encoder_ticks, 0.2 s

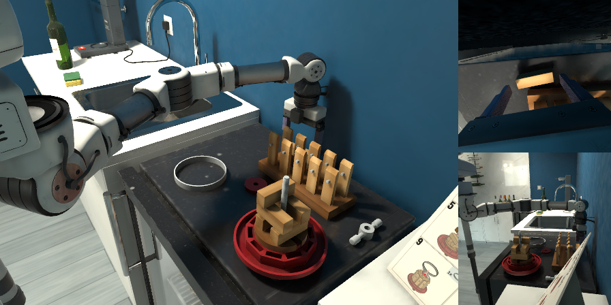R joints -28 92 89 56 89 92 150, 907 -3 53, 0 0 -100, 2 -100 0, 98. Torso joints 656. Base. Camera 175 -510 568, 56 63 -54, 75 -67 0
1730,3090,3064,2689,3061,3090,3760,98,656,0,0,2048

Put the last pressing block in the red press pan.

1730,3073,3073,2690,3070,3072,3759,98,656,0,0,2048
